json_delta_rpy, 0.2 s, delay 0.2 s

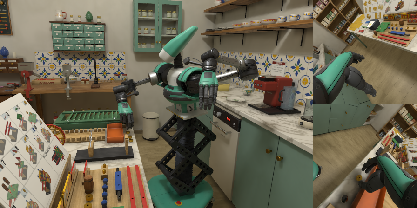R 447 149 911, -1 0 -100, -6 100 0, 31, tips 15 24 124, 24 70 125, 6 70 125, -10 40 66, -21 39 60. L 235 567 1130, 1 0 -100, -57 -82 -1, 96, tips 15 12 123, 21 -106 124, 4 -106 125, -13 -107 122, -28 -104 102. Base. Camera 779 1340 1366, -38 -89 -25, -92 39 2

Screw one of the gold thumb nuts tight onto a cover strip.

{"right": {"position": {"x": 1.0, "y": 0.5, "z": -13.4}}}
